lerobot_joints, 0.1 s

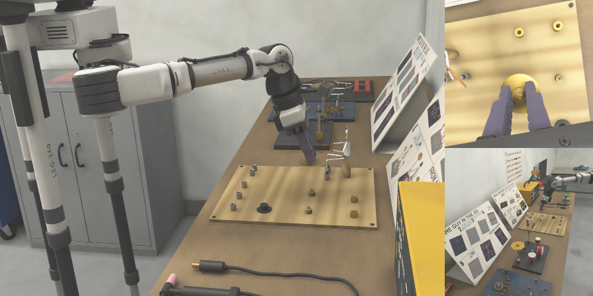R joints 70 98 -87 114 86 -75 -139, 748 -93 108, 32 2 -95, 8 -100 0, 17. Torso joints 653. Base. Camera 854 -1147 521, -26 90 -34, 97 25 -8
{"j1.pos": 70.2, "j2.pos": 97.8, "j3.pos": -86.8, "j4.pos": 114.2, "j5.pos": 86.0, "j6.pos": -75.5, "j7.pos": -138.5, "grip.pos": 15, "t1.pos": 652.6, "forward.pos": 0.0, "left.pos": 0.0, "turn_left.pos": 0.0}

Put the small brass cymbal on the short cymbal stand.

{"j1.pos": 63.7, "j2.pos": 99.6, "j3.pos": -86.1, "j4.pos": 115.8, "j5.pos": 86.2, "j6.pos": -77.0, "j7.pos": -130.3, "grip.pos": 0, "t1.pos": 653.4, "forward.pos": -0.1, "left.pos": 0.0, "turn_left.pos": 0.0}
